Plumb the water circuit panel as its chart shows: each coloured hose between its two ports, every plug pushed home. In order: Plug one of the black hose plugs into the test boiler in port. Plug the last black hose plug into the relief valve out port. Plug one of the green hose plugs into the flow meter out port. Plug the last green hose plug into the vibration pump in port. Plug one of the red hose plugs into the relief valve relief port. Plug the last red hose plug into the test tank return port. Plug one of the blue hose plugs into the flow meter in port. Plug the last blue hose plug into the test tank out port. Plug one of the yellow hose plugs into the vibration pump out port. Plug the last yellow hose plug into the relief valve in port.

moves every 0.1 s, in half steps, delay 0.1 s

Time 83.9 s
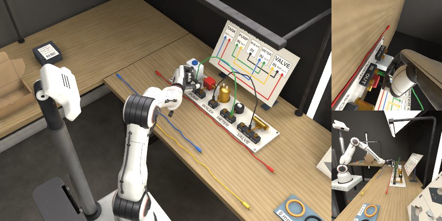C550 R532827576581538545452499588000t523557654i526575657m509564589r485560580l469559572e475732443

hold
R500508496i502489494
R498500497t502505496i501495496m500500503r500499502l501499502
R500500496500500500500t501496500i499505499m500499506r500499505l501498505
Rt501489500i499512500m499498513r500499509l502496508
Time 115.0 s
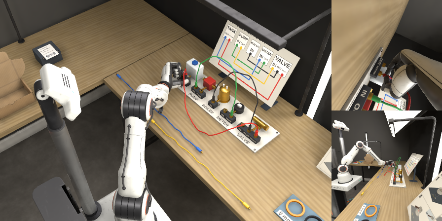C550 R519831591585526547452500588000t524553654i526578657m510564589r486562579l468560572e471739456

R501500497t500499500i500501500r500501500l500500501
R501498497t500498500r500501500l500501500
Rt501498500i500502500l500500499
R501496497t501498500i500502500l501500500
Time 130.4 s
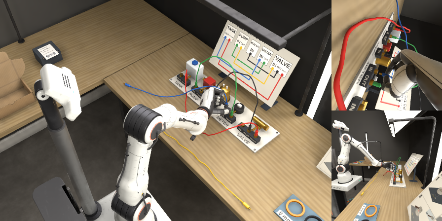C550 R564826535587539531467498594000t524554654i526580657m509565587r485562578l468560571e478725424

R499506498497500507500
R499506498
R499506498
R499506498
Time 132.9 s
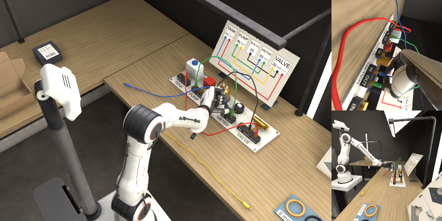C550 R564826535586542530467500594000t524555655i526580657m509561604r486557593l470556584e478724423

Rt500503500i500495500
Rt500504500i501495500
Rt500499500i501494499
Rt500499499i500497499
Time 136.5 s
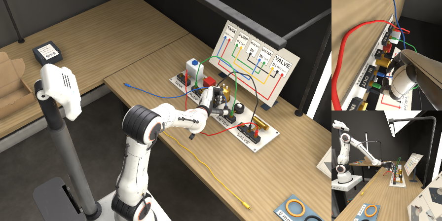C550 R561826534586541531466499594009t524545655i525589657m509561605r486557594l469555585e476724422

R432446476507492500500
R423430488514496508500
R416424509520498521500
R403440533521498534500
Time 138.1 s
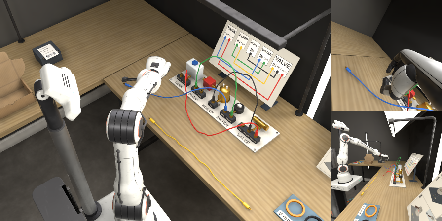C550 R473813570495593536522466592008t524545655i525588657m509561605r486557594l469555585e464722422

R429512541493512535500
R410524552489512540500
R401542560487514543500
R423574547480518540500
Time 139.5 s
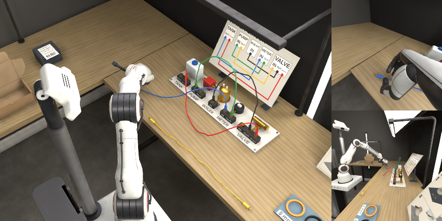C550 R446838584458589519548504588008t524545655i525588657m509561605r486557594l469555585e462734449

R482518516
R478524518
R482522516
R488522512
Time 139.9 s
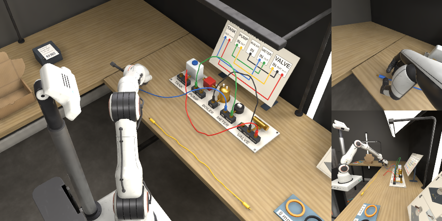C550 R442842588459589519548504588008t524545655i525588657m509561605r486557594l469555585e460737454

R492522507
R497522502
R499518498
R501514497
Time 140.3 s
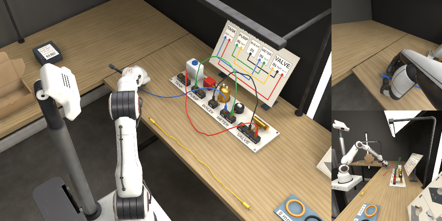C550 R441847590459589519548504588008t524545655i525588657m509561605r486557594l469555585e460739456

R501510497
hold
hold
Rt500502500i500498501
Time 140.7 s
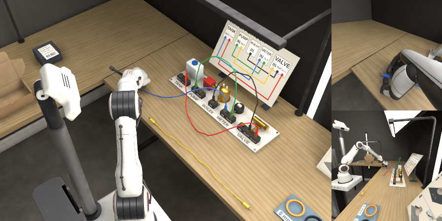C550 R441849590459589520548503588008t524545655i525588656m509561605r486557594l469555585e460739457

Rt500505500i500496501
hold
Rt500504500i501495500
Rt500503500i501495500
Ri501495500
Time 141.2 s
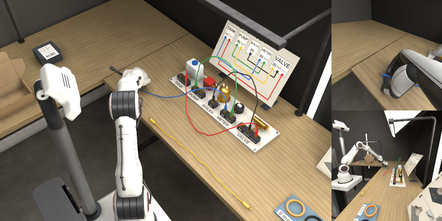C550 R441849590459589520548503588001t525550655i526584657m509561605r486557594l469555585e460739457

Rt499503500i500495500
Rt500503498i500496498m500500499r500500499l501500499
Rt501513493i502488492m500500496r500500496l501501497
Rt503521488i504480487m500500495l501501496
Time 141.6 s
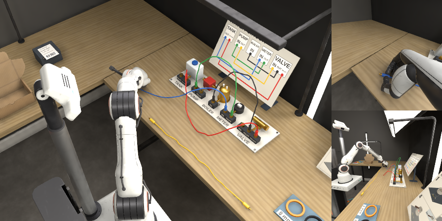C550 R441849590459589519548503588000t525552654i526579656m509561604r486557593l470555584e460740457

Rt503523487i504479486m500500495r500500496l501501496
Rt503524487i504478486m500500495r500500496l501501496
Rm500500496r500500496
Rm500500496r500501496l500501497
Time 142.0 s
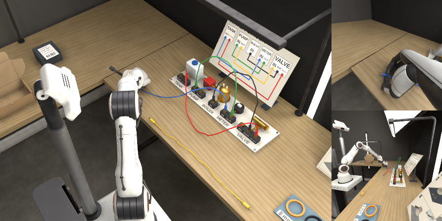C550 R441849590459589519548503588000t525553653i528579655m509562597r486557587l470557579e460740457

Ri504477486m500500496r500501496l500501497
R499498498m500500496r500501496l500501497
R501488497502500499500i504477486m500501496r500501496l500501497
R502472496504500500500
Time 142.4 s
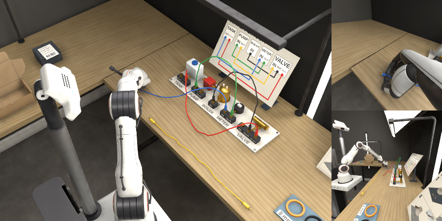C550 R441849590459589519548503588000t525553654i526579656m509562592r486558583l470558575e460739456

R501442497510496497500t503520489i504481488m500501497r499501497l500501498
R501420497515490491500t502516492i503484491m500501497r499501497l500501497
R508406498523480479500t502512495i502488494m500501497r499502497
R521404499525474468500t501511495i501489494m500501499r500502499
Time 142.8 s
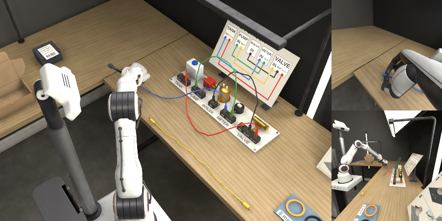C550 R441836590462589526543492590000t525553654i528579656m509563588r486559579l469560571e460734448

R538418500525476461500r500502500l500500501
R548440501524480462500t502514493i502486492m500500501
R538464500516488472500t502517491i503484490
R523482500508494483500t503519490i504482489m500500501
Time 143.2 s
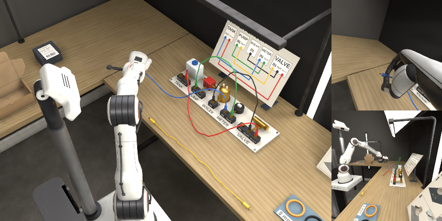C550 R451820591482591538522466591000t525553654i526579656m509564588r486561579l468560572e462730441

R519494500504498488500t503521488i503479487
R519494500503500489500t503524486i501477485
R515490498503500489500t503520489i503481488l501500500
R515490498504500488500t503516492i503485491m500501498r499501498l500501499
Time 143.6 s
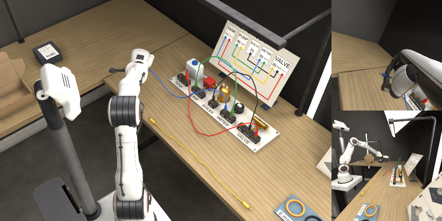C550 R455818592489591541516461591000t525553654i527578656m509564589r486561579l468560572e462729441

R515490498504500488500t502512494i501489494r499502498
R515492498504500488500t502512494r500501499l501500500
R518492499503500486500m500500501r500500501
R518492499503498486500t503510495i501490495l501499501
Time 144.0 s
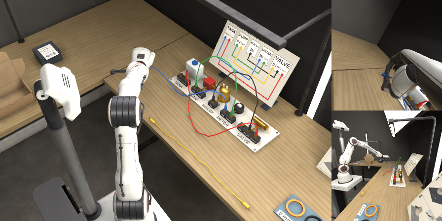C550 R458817592495590544511457590000t524553654i527578656m509565587r485562577l468561571e462729440

R523490500505496481500
R539488499506496468500t502512494i502489494m500499501
R554484500507496458500
R559484501505496450500t502511495i501490494
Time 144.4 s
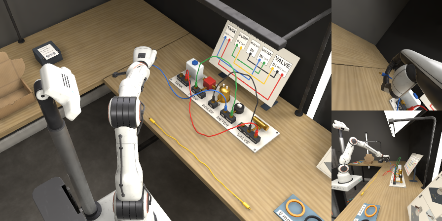C550 R467814593513587548499452588000t525553654i527578656m509564588r486562579l468560572e463729439

R562486502503498447500t503512494i502489494
R565490503502498445500t503514493i503486492
R572492503497500441500t503517491i503484490
R575494504491504440500t503515492i503485491
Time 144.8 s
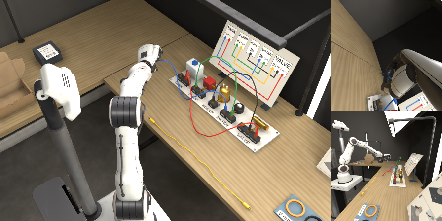C550 R480811594541576551480453586000t525553654i526578656m509564588r485562579l468560572e463729440

R584498507488508437500t503518490i502483489
R592510509482510436500t503521488i500480487
R584538512475510440500t504524486i504478485
R567572511473508451500
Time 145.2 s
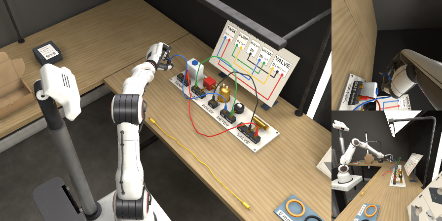C550 R501811596574553542467475591000t525553654i526578656m509564589r485562579l468560572e464733447

R547578509478506467500
R526560505487504487500
R507530500
R501510497t503525486i504476485
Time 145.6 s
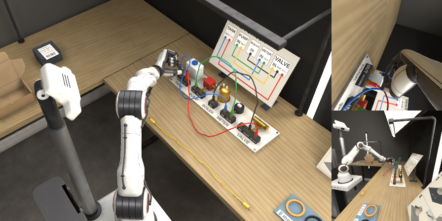C550 R513825598587539531467498595000t525553654i527578656m509564589r485562579l468560572e465741459

Rt503522488i504478487
Rt502518491i503482490m500501499r500500499
Rt502515493i502485492m500501498r500501498l500500499
Rt502512495i502488494r500500499
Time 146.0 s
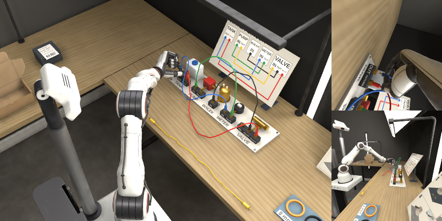C550 R513826598587539531467498595000t524553654i526578657m509565588r486562578l468560572e466742460

Rm500500501l501500500
R499500498504500495500r500500501
R498502497507500489500
R498506497508500486500t503514493i503486492m500499501l501499501
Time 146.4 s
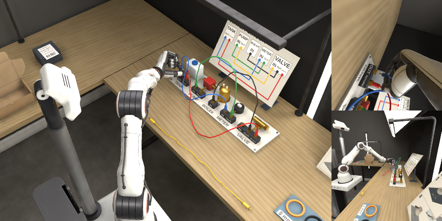C550 R513826598587537531467497595000t524553655i526578657m509565588r486562578l468560571e465742460

R498506497510500485500t503517491i503483490
R496504498507500489500t503519490i504482489
R496500498503500493500t502517491i500483490
Rt503516492i498485491m500501499l500501500
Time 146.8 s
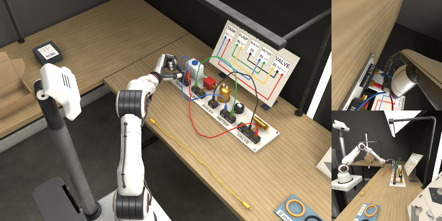C550 R513827598590527533467495594000t523553655i528578657m509564589r486562579l469559572e464745463

Rt503514494i503487493
Rt503513494
hold
Rm500499501
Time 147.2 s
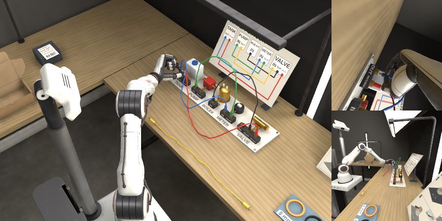C550 R513827598591526533467495594000t523553655i527578657m509565588r486562579l468560572e464745463

Rl501499500
hold
hold
R500498496503500498500
R500498496507500496500
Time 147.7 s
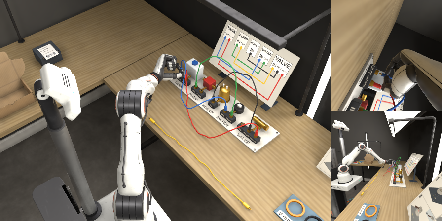C550 R513827598591526533467495594000t523553655i527578657m509564589r486562579l468559572e464745463

R500502496
R500504496t503515492i502485491
R501506497t503513494i502487493
R499506498t503513494
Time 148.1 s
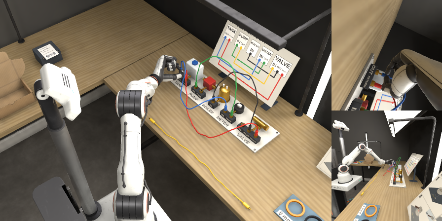C550 R513828598591524534467493594000t523553655i526578657m509564589r486562579l468559572e464746464

R499508498
R500512496t502514493i501486492
R500512496500500500500t503517491i502484490
Rt505519490i504481488
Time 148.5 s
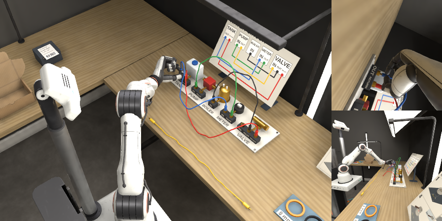C550 R513829598591523534467493594000t523553655i526578657m509564589r486562579l468559572e464746464

Rt505522488i504479486
Rt505524487i504477485
Rt506526485i506475483
hold
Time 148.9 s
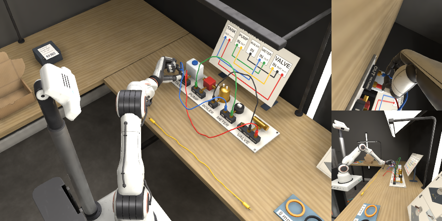C550 R513830598591523534467493594000t523554655i526578657m509564589r486562579l468559572e464746465

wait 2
R501502497t505523488i505478486
R501498497t502510496i502490495
Rt500499500i500500501
R501496497i500501500
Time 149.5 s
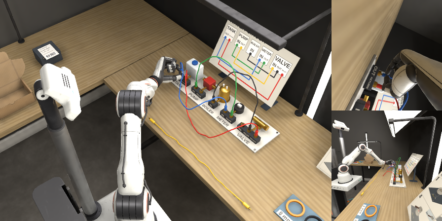C550 R512830598591523534467493594000t522553655i526578658m509564589r486562579l468559572e464746464

Rt500498500i500502500
R501494497t500498499i500502499
R502486499493500497500t500496499i499503499
R502478499485500495500t502504500i500495499m499498517r500495515l502496513
